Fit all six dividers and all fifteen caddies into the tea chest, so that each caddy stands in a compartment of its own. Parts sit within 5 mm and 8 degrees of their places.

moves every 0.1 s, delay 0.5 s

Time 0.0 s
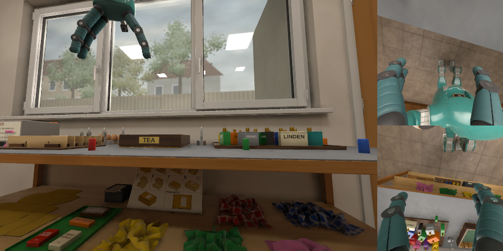C495 R548443289500600500400500495126t500425646i512574647m488574647e605416253 L458452326500600500600500506126t500575645i512426647m488426647e404429287 E496495

hold
R500498500 L500498500
R500494499e497489490 L500493499e501494499
R500487499e494479483 L500487499e501488498
R500481498501500500500e493473481 L500481499501500500500e501481497
R500477499e493473485 L500477499e503478496
R500473500e493475491 L500472500e505476496
R500475500e496478496 L500475500e505477497
R500479500e499480499 L500479500e503479497
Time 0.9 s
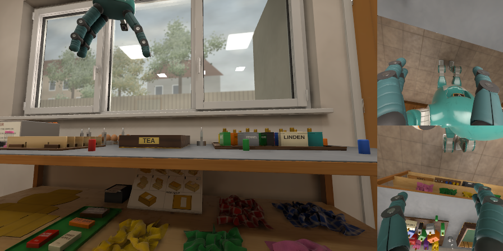C495 R548442289500600500400500495126t500425646i512574647m488574647e604416251 L458452326500600500600500506126t500575645i512426647m488426647e404429287 E496495

R500480500e499480499 L500480500e502479497
R500480500e500480498 L500480500e502480498
R500478500e499479498 L500478500e502478497
R500478500e499479498 L500478500e503478496
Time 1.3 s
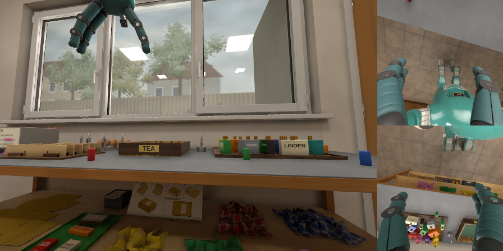C495 R548440288500600501400500495126t500425646i512574647m488574647e601413245 L458449326500600501600500506126t500575645i512426647m488426647e406428285 E496495

R500480500e499480498 L500479500e502479497
R500480499e500480498 L500480499e501480497
R500480500e500479498 L500480500e501480497
R500478500e499478497 L500478500e502478497
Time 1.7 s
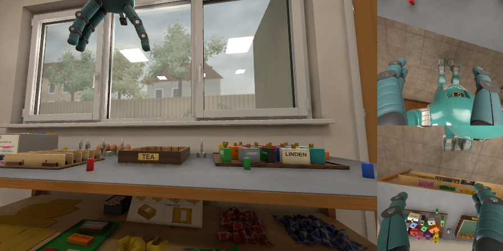C495 R548440287500600501400500494126t500425646i512574647m488574647e601413243 L458449325500600501600500506126t500575645i512426647m488426647e407428283 E496495

R500478500e499477497 L500478500e502478497
R500479500e499477497 L500479500e502479497
R500481501e500477497 L500481500e502480498
R499485502e501477498 L500485501e501482498
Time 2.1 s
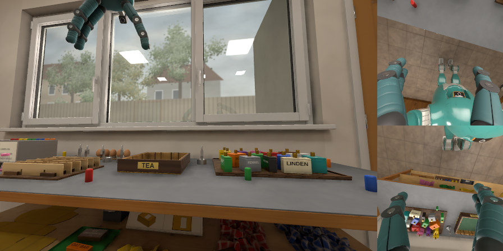C495 R548439286500600501400500494126t500425646i512574647m488574647e600413242 L458448324500600501600500506126t500575645i512426647m488426647e408427281 E496495

R499491502e501482499 L500492502e500487498
R500497502499500500500e501491500 L500499503499500500500
R500501502 L500503502
hold
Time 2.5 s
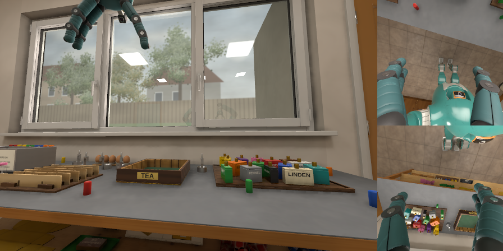C495 R548440285500600501400500495126t500425646i512574647m488574647e600413239 L458449322500600501600500506126t500575645i512426647m488426647e409428278 E496495

hold
hold
E500524
hold
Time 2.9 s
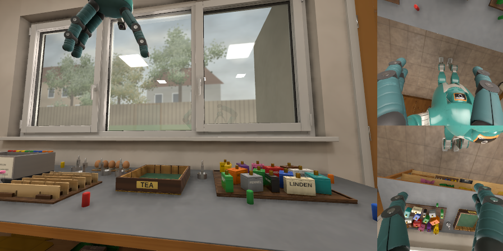C495 R548445285500600500400500494126t500425646i512574647m488574647e600413238 L458454322500600500600501506126t500575645i512426647m488426647e410430277 E496495

hold
hold
hold
hold
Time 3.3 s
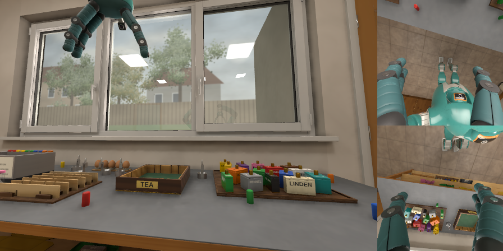C495 R548444285500600500400500495126t500425646i512574647m488574647e600413238 L458454322499600500600501506126t500575645i512426647m488426647e410430277 E496495

E499500
E484503
E456510
E422518
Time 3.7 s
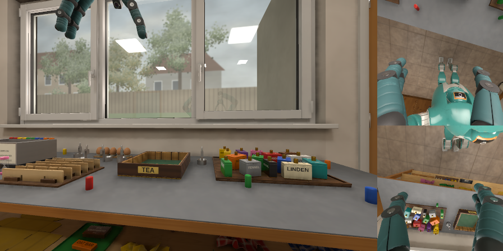C500 R548443284500600500400500495126t500425646i512574647m488574647e600411237 L458452322499600500600501506126t500575645i512426647m488426647e410428276 E496500

E394524
E380526
E384525
E407521
E441513
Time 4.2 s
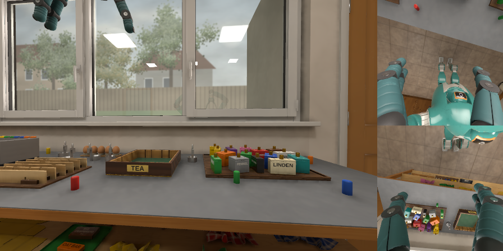C502 R539442290500600500402500480126t500425646i512574647m488574647e597410252 L445451314500600500598501520126t500575645i512426647m488426647e403427262 E488502

hold
hold
hold
hold
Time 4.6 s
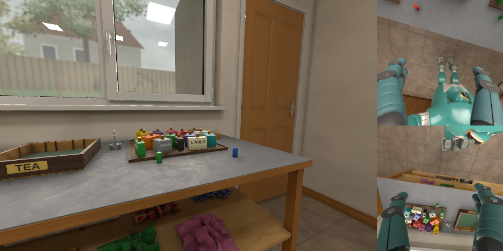C507 R509440300500600500420500441126t500425646i512574647m488574647e578408290 L413449282500600500580501560126t500575645i512426647m488426647e398425218 E463507

hold
hold
R499501501t500504500i500496500m500496500
R498502501t500512500i500488500m500488500
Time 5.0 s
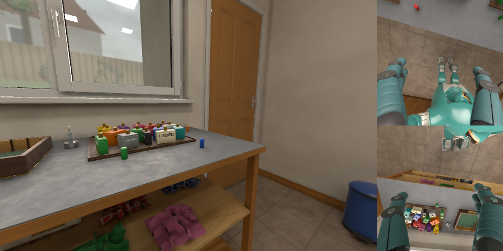C509 R498439301500600500429500429126t500425646i512574647m488574647e568407301 L406448269500600500571501571126t500575645i512426647m488426647e400424203 E454509

hold
R499501500t500510499i500490499m500490499
Rt500507499i500490499m500490499
Rt500506500i500489500m500489500
Rt500506500i500488500m500488500
Rt500506500i500487500m500487500
R501500500t500507500i500488500m500488500
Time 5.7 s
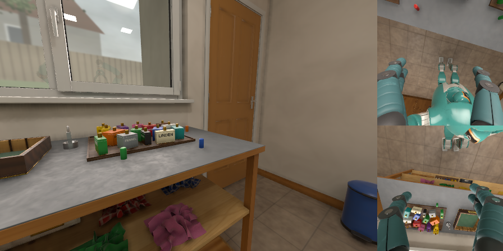C509 R497439301500600500429500429109t500436646i512562647m488562647e567407301 L406448269500600500570501571126t500575645i512426647m488426647e400424202 E454509

R502499501500500501500t500508500i500488500m500488500
R503499504t500509500i500488500m500488500
R506499507500501502500t500509500i500488500m500488500
R509498510499502503500t500509500i500488500m500488500e512506503
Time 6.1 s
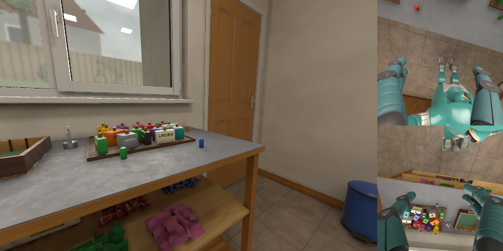C509 R497440301500600500429500429091t500443646i512551647m488551647e567407301 L406448269500600500570501571126t500575645i512426647m488426647e400424202 E454509

R512498513498502504500t500509500i500488500m500488500e516507503
R514499515498501505500t500512500i500488500m500488500e519509505
R515500517498501506500t500512500i500488500m500488500e522512507
R517502520498501507500t500512500i500495500m500495500e523516509
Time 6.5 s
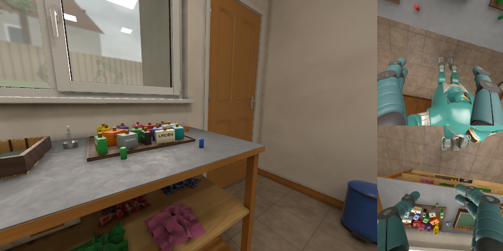C509 R498439302499600500429499429068t500452646i512537647m488537647e568408301 L406448269500600500570501571126t500575645i512426647m488426647e400424202 E454509

R518504521497501507500t500512500i500495500m500495500e524519511
R518507522496500508500t500512500e524522512
R517510522495499508500t500502499i500497499m500497499e523525514
R515514522494498508500t500510496i500490497m500490497e520529517
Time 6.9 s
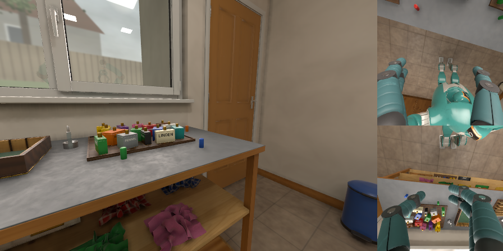C509 R503439307492600497428492431038t500466646i512521647m488521647e577412304 L406448269500600500570500571126t500575645i512426647m488426647e400424202 E454509

R511517520494496508500t500503500i500499500m500499500e517531519
R507521518494494508500t500511497i500494498m500494498e512534521
R501523515494492508500t500497502i500504501m500504501e507535523
R495526512493490507500t500499501i500504501m500504501e500536525
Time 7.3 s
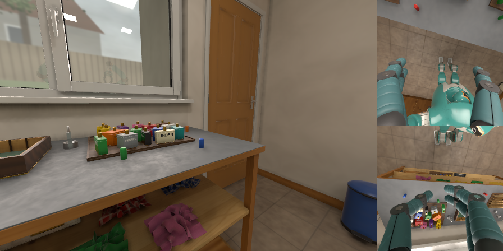C509 R510440315482598493428482432020t500478646i512515647m488515647e585419308 L406448269500600500570500571126t500575645i512426647m488426647e400424202 E454509

R488528508493488506500e493535526
R481530504494486506500t500500501
R474528499495485506500e479532527
R468528496495484504500e470530528
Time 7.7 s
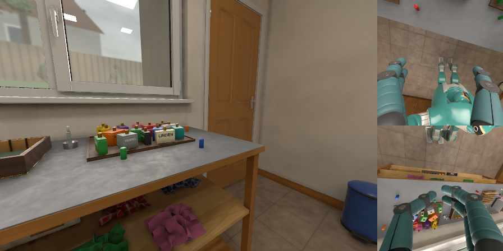C509 R514447323470594483435467431008t500485644i512511645m488511645e592433316 L406448269500600500570500571126t500575645i512426647m488426647e400424202 E454509

R462526494496484503500e464525526
R458526494498486503500e461519522
R456526494499488501500e459514519
R455525493500489500500e457508515
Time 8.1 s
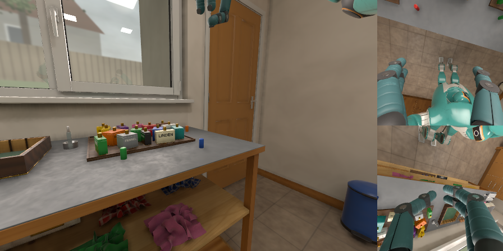C509 R510459327465588469452454425013t500484645i512514646m488514646e590448327 L406448269500600500570500571126t500575645i512426647m488426647e400424202 E454509

R454525493502491499500e457504511
R456525493504493498500e456501508
R457525491506493497500e456498505
R461525491507493496500e458496502
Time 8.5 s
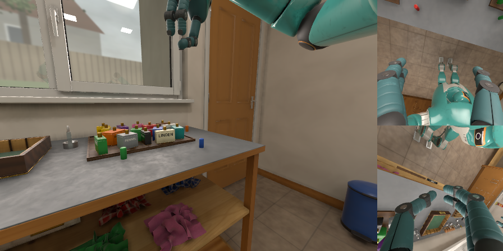C509 R494471324470584456473448419013t500484646i512514646m488514646e575459338 L406448269500600500570501571126t500575645i512426647m488426647e400424202 E454509

R463522491508493497500e460492499
R467522491509494497500e461489496
R470520491510494496500e465488494
R473518492511494497500e467485492
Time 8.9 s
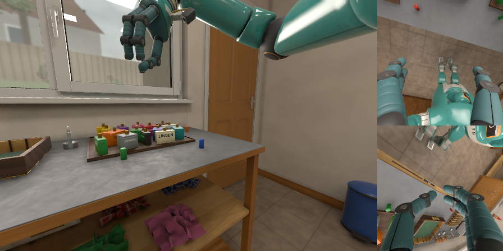C509 R475482321478586454484450415013t500484646i512514646m488514646e556462344 L406448269500600500570501571126t500575645i512426647m488426647e400424202 E454509

R478518494511495497500e471488492
R480513496511495498500e474487491
R484512497510495497500e477489491
R486508499509496498500e481488491
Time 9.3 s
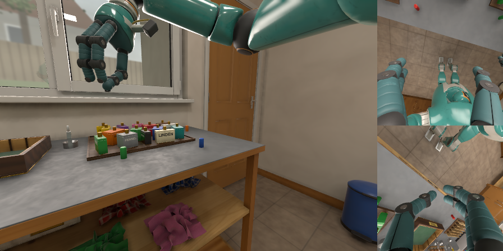C509 R459492317488592462491461408013t500484646i512514646m488514646e538458344 L406448269500600499570501571126t500575645i512426647m488426647e400424203 E454509

R489508500508497499500e484490492
R491506500507497499500e487492493
R494505500505498499500e491495495
R496502500503499499500
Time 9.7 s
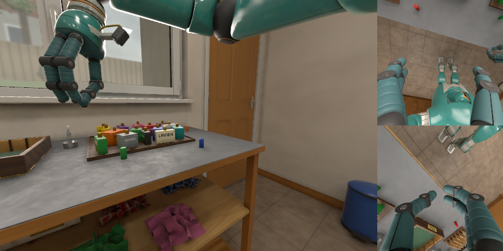C509 R448500315497598478499478402013t500484646i512514646m488514646e522451339 L406448269500600499570501571126t500575645i512426647m488426647e400424203 E454509

R498501500502499500500
hold
hold
hold
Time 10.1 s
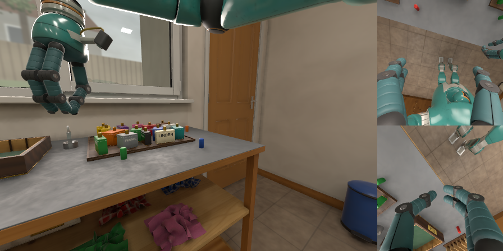C509 R444503315500599488503488401013t500484646i512514646m488514646e517449337 L406448269500600500570501571126t500575645i512426647m488426647e400424203 E454509

B503501502
B508505507
B516510513
B524515520
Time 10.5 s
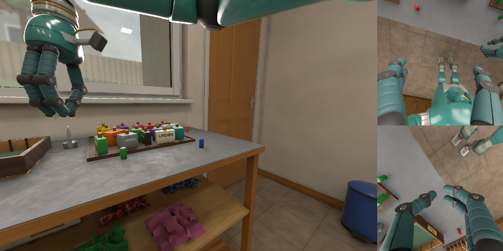C509 R443504315500600491504491400013t500484646i512514646m488514646e516448336 L406448269500600500570501571126t500575645i512426647m488426647e400424202 E454509

B532519526
B538524531
B543527536
B549531541
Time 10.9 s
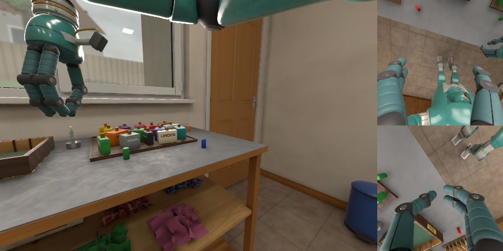C509 R443504315500600491504491400013t500484646i512514646m488514646e517448336 L406448269499600500570501571126t500575645i512426647m488426647e400424203 E454509

B553534544
B555536546
B558537549
B559538550
